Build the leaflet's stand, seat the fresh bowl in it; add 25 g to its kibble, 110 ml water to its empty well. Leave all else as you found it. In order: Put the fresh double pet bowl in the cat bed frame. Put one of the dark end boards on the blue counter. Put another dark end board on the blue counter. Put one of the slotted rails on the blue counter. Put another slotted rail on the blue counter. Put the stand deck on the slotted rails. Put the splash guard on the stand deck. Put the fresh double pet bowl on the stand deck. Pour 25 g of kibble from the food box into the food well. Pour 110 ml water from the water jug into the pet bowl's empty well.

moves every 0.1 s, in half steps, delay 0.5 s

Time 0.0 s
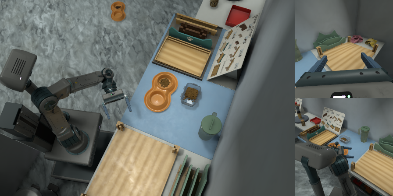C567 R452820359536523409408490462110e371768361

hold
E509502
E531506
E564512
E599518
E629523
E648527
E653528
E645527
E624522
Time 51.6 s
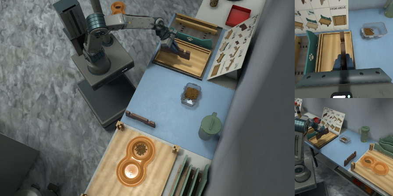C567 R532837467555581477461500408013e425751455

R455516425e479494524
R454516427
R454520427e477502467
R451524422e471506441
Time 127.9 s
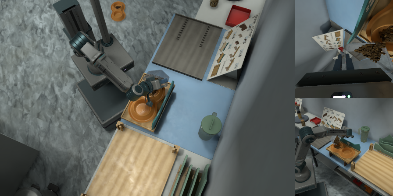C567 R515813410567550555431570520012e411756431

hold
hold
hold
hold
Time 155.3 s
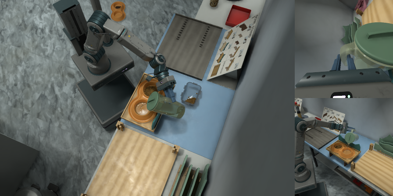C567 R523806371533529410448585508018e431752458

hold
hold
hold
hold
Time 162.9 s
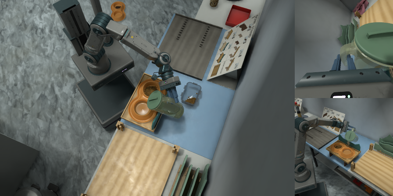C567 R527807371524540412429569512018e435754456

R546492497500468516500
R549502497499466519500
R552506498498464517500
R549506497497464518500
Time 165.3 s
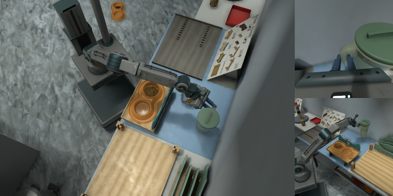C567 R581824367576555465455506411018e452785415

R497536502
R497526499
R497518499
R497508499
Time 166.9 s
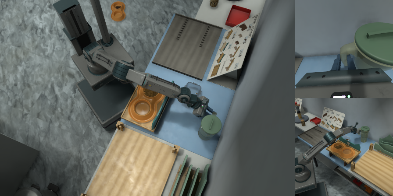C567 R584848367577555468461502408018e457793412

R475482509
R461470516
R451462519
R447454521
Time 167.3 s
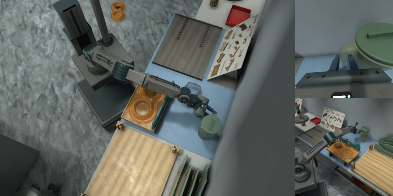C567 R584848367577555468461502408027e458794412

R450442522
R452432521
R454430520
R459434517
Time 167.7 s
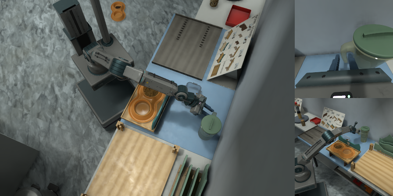C567 R578843370577555468461502408027e452785415

R468446513
R482466508
R491484505
hold
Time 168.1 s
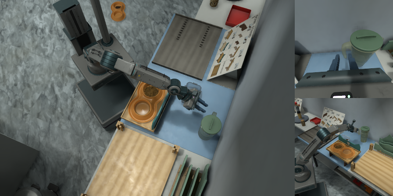C567 R568830374577555468461502408027e441774418

hold
hold
hold
hold
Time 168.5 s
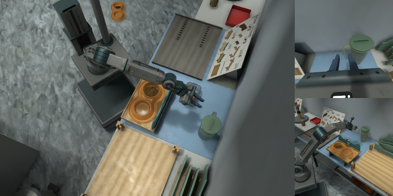C567 R563822376577555468461501408027e436770419

hold
R502502499
hold
R500500500
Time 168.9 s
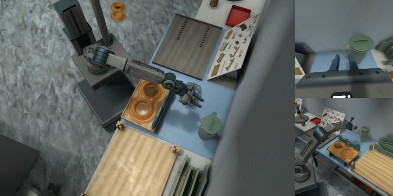C567 R563822376577555468461502408027e436770419

hold
hold
hold
hold
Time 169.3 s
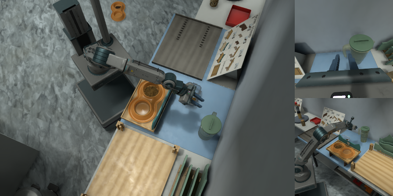C567 R564823376577555468461502408027e436770419

hold
hold
hold
hold
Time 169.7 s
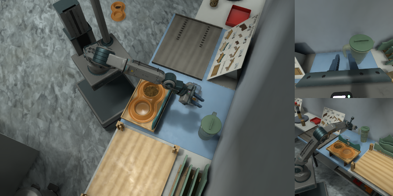C567 R563823376577555468461502408027e436770419

hold
hold
hold
hold
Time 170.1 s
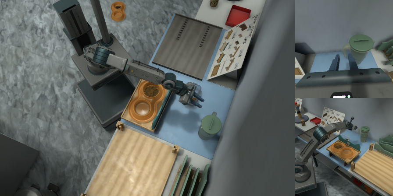C567 R563823376577555468461502408027e436770419

hold
hold
hold
hold
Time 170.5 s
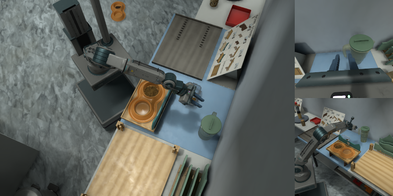C567 R563823376577555468461502408027e436770419

hold
hold
hold
hold
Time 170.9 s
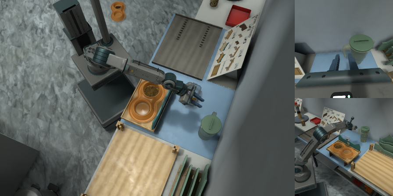C567 R563823376577555468461502408027e436770419

done
